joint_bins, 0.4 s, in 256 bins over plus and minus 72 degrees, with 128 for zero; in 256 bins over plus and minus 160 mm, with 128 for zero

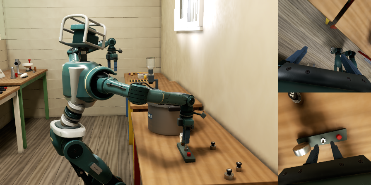R joints 90 85 -104 95 -91 77 -146, 387 -509 85, 0 0 -100, -42 -91 0, 38. L joints 152 69 -133 92 110 -106 18, 401 440 351, 0 0 -100, 0 -100 0, 110. Torso joints 331. Base. Camera -506 -1622 629, 47 86 -20, 87 -49 -1

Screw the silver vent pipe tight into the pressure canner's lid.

125 124 121 125 128 118 129 89 128 128 128 128 128 128 128 255 130 128 128 128
